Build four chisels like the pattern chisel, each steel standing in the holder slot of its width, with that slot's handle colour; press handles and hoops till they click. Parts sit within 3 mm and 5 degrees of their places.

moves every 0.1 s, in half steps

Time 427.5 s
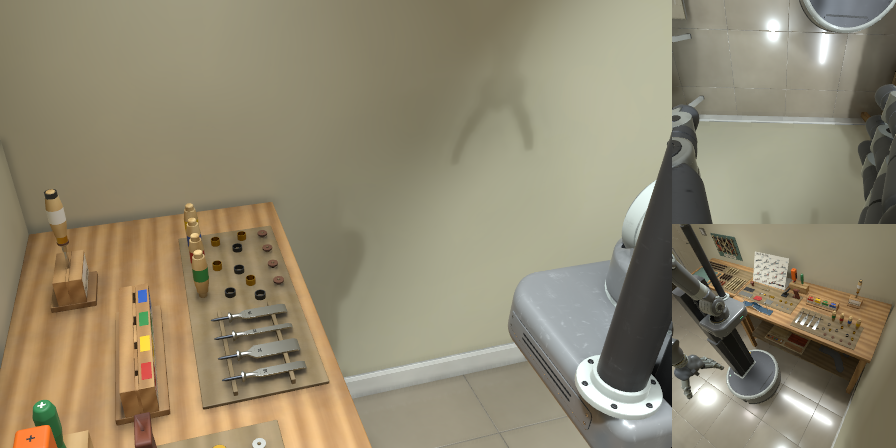C532 R680622508500600500403500474152t500408676i530590678m500590678r470590678e635516428

R498500502 B500500454
B500500463
B500500473
R498498500 B500500483
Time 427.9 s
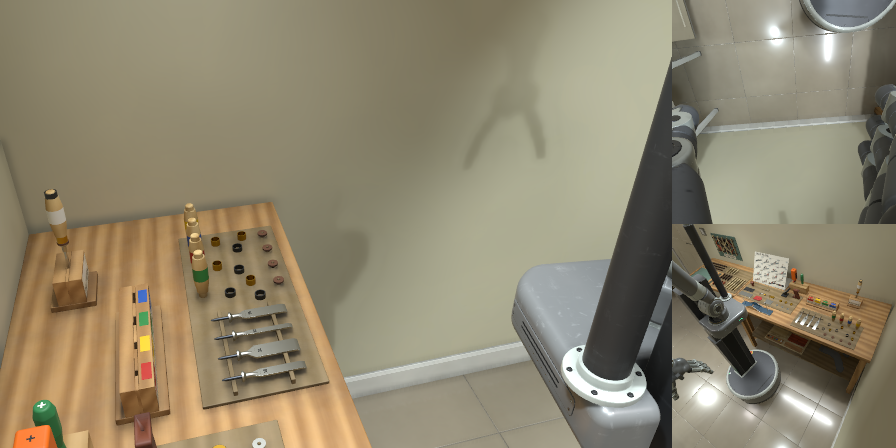C532 R693622499500600500401500487152t500408676i530590678m500590678r470590678e638516425

R496498500 B500500492
B505500499
B514500501
R500502504 B525500501
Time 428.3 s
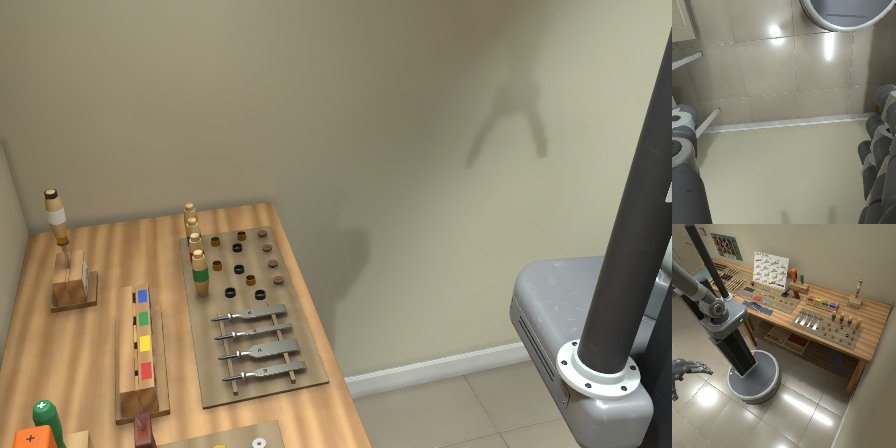C532 R693621501500600500401500487152t500408676i530590678m500590678r470590678e638516427

B535500501
B544500501
B551500501
B557500501
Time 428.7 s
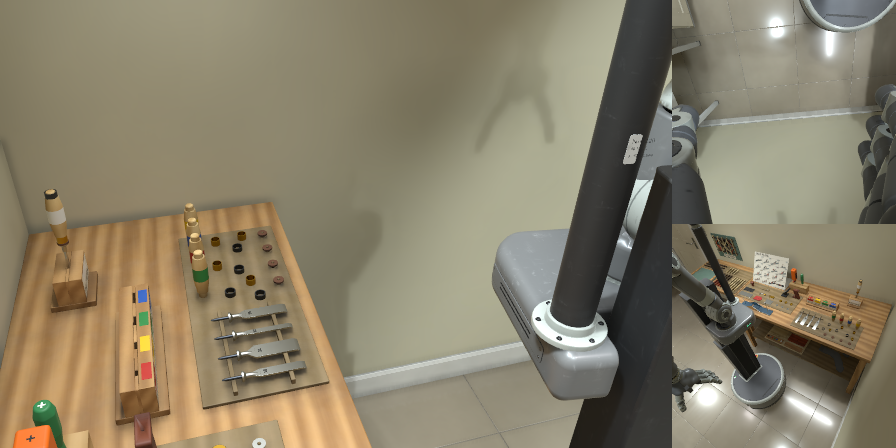C532 R690622520500600500401500487152t500408676i530590678m500590678r470590678e636516446

B562500501
B565500501
B566500501
B565500501
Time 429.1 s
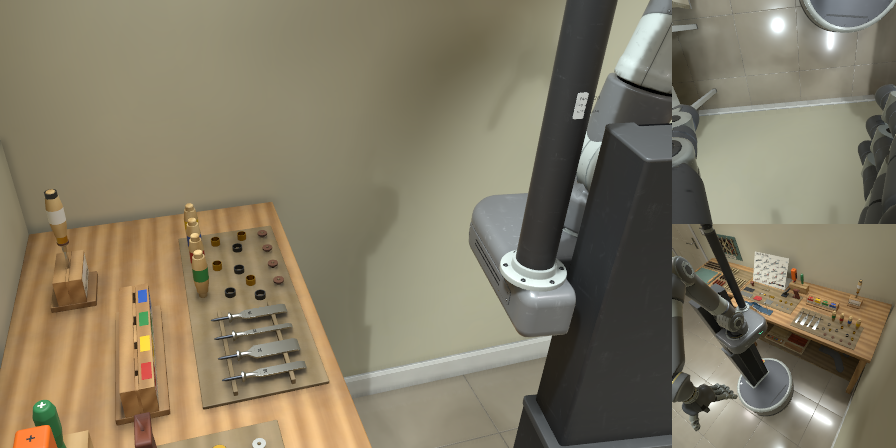C532 R686622552500600500401500487152t500408676i530590678m500590678r470590678e632516474

B562500500
B557500500
B551500501
B543500501
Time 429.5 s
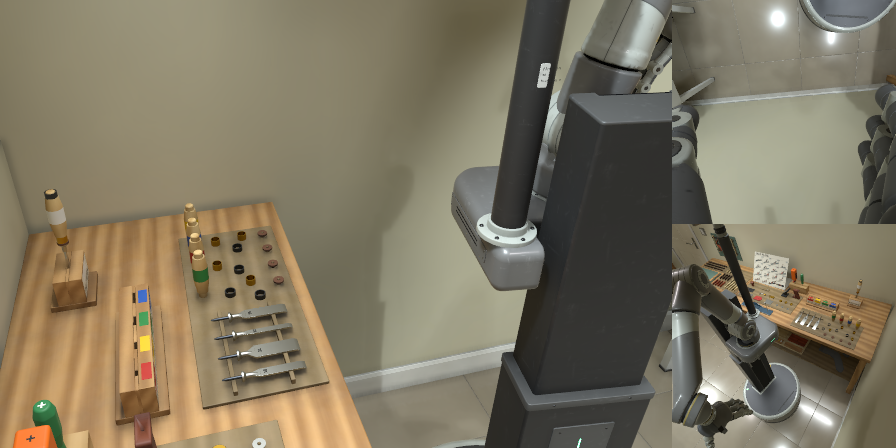C532 R682622576500600500401500487152t500408676i530590678m500590678r470590678e629516499

B534500500
B524500500
B514500500
B505500501
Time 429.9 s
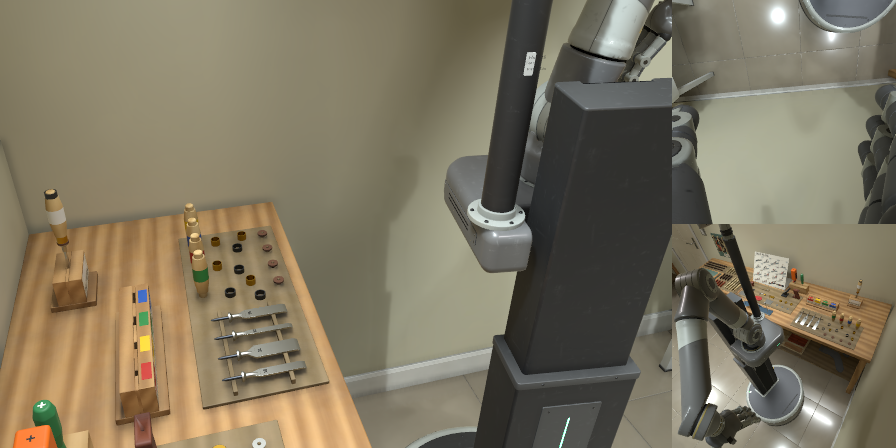C532 R681622586500600500401500487152t500408676i530590678m500590678r470590678e627516511

B500500505
B500500510
B501500517
B502500523
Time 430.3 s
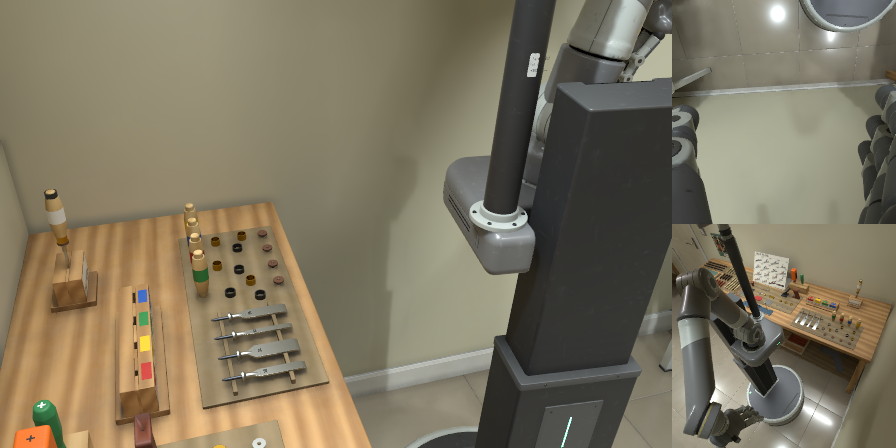C532 R677622588500600500401500483152t500408676i530590678m500590678r470590678e626516512

R498500502 B502500529
B503500535
B503500541
R498500502 B503500546
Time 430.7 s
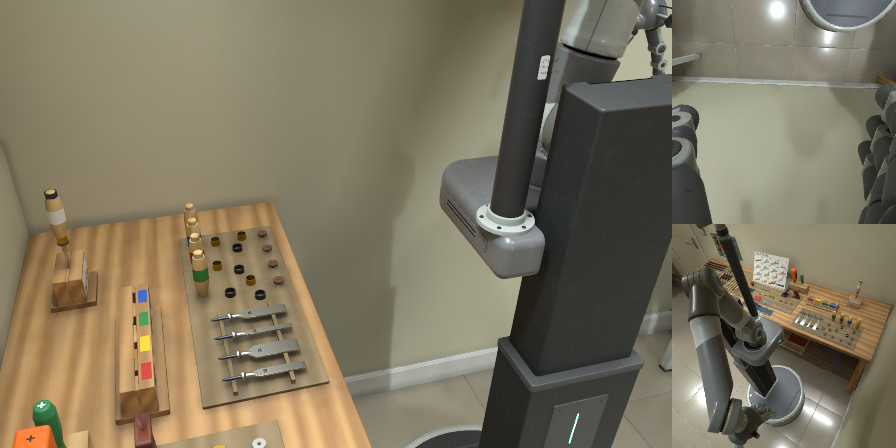C532 R664622597500600500404500472152t500408676i530590678m500590678r470590678e623516515

B504500550
B504500555
B505500560
B505500565
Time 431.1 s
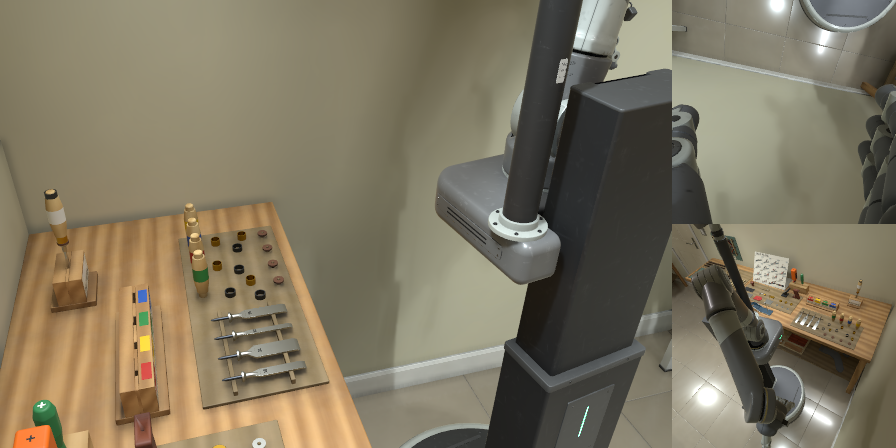C532 R643622608500600500411500455152t500408676i530590678m500590678r470590678e617516520

B505500568
B505500571
B506500574
R497500501 B506500577
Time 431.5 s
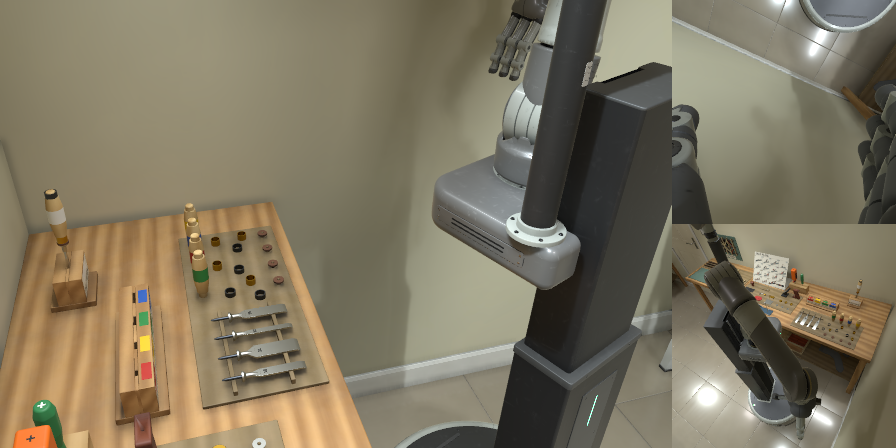C532 R618622615500600500421500439152t500408676i530590678m500590678r470590678e608516524

R497500501 B506500580
B506501582
B506501583
B506501583
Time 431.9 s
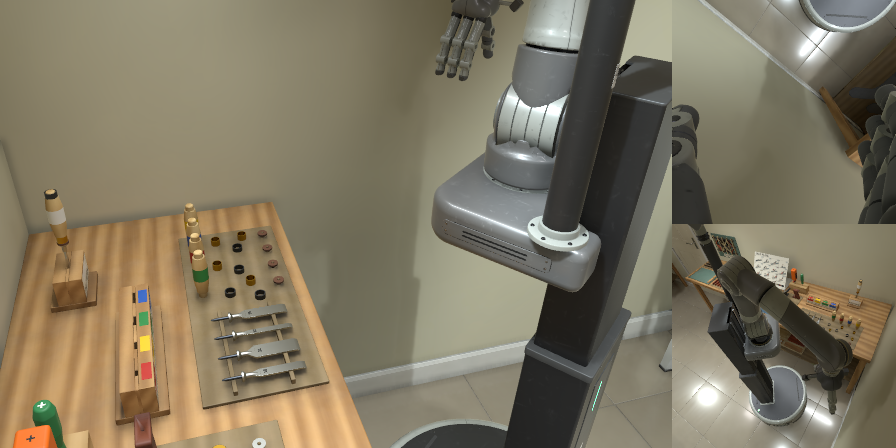C532 R579622617500600500441500419152t500408676i530590678m500590678r470590678e597516526

B506501583
B506501584
B507501583
B507501582
